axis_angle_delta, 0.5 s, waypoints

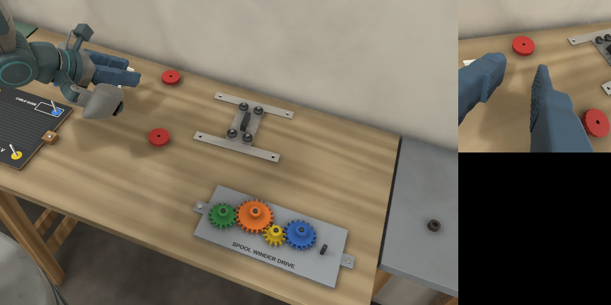R 579 137 75, 75 -34 -57, -41 -91 0, 33. Camera 84 -362 685, 55 29 -78, 51 -86 4

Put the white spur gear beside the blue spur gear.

position: 3.0 11.8 -1.6; rotation: 0.06 0.07 1.00 3.9
